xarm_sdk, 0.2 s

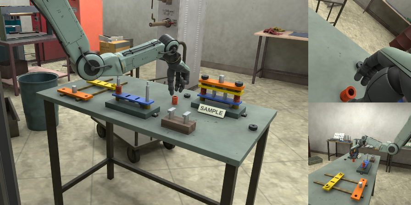R 643 236 74, 0 0 -100, 74 68 0, 41, tips 20 26 149, 31 86 150, 8 86 150, -13 48 80. Base. Camera 219 -998 507, 24 90 -36, 97 -24 4
arm.set_servo_cartesian([643.4, 236.1, 73.7, -179.9, 0.0, 132.5])
arm.set_gripper_position(301)
arm.move_thumb(19.7, 25.8, 148.9)
arm.move_index(30.7, 85.6, 149.7)
arm.move_middle(8.4, 86.0, 149.9)
arm.move_ring(-13.3, 48.5, 79.6)
base.move(0.0, 0.0, 0.0)

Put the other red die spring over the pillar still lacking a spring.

arm.set_servo_cartesian([644.5, 240.3, 48.6, -180.1, 0.1, 132.5])
arm.set_gripper_position(299)
arm.move_thumb(19.5, 26.5, 149.0)
arm.move_ring(-13.3, 48.5, 79.7)
base.move(0.1, 0.0, 0.0)
